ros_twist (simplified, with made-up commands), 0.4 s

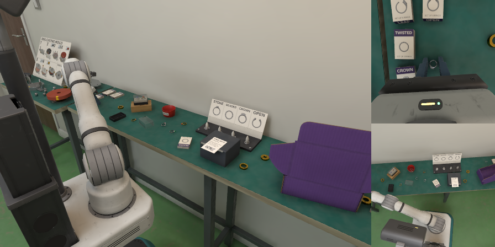R 330 709 815, 42 10 -90, 23 -97 0, 26. Base. Camera -162 -684 1442, 56 67 -50, 76 -65 -3

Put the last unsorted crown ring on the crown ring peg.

twist: {linear: {x: 0.000, y: 0.000, z: 0.000}, angular: {x: 0.00, y: -0.01, z: 0.00}}
gripper: {position: 0.021}
cmd_vel: {linear: {x: 0.000, y: 0.000}, angular: {z: 0.000}}
